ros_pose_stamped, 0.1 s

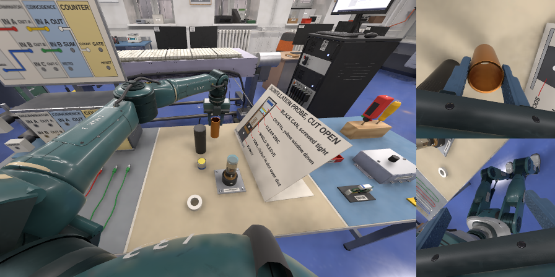R 279 -292 274, -2 53 -85, -12 -84 -52, 110. L 645 165 118, 10 4 -99, 33 -95 -1, 44. Base. Head 18 41. Camera 110 26 499, 72 23 -66, 31 -95 0
right_pose: {position: {x: 0.2794, y: -0.2916, z: 0.2744}, orientation: {x: -0.960, y: 0.056, z: 0.026, w: 0.273}}
right_gripper: {position: 0.1100}
left_pose: {position: {x: 0.6452, y: 0.1650, z: 0.1180}, orientation: {x: -0.985, y: -0.165, z: -0.053, w: 0.013}}
left_gripper: {position: 0.0441}
base: {forward: 0.0000, left: 0.0000, turn_left: 0.000}
head: {pan: 0.316, tilt: 0.716}

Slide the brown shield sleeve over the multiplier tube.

right_pose: {position: {x: 0.2793, y: -0.2918, z: 0.2743}, orientation: {x: -0.960, y: 0.056, z: 0.026, w: 0.273}}
left_pose: {position: {x: 0.6174, y: 0.1310, z: 0.1567}, orientation: {x: -0.995, y: -0.081, z: -0.050, w: 0.003}}
left_gripper: {position: 0.0352}
